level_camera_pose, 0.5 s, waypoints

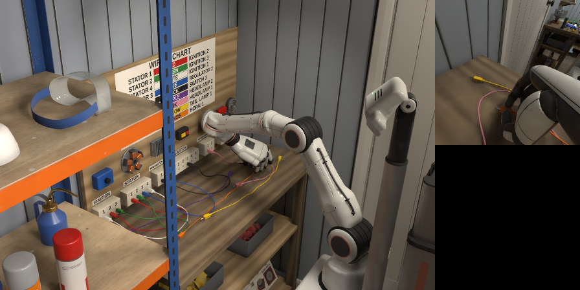R 172 997 1805, 13 91 40, 95 0 -30, 0, tips 24 52 154, 26 79 157, 9 63 91, -14 59 81, -31 59 73. Base. Camera 1011, 0 45 89, 100 -1 0
R543749701513591540595500470000t500500500i500500500m500500500r500500500l500500500 B500500500

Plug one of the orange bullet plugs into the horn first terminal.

R557734712497591542600502504000t503520490i504479488m500501498r500502498l500500499
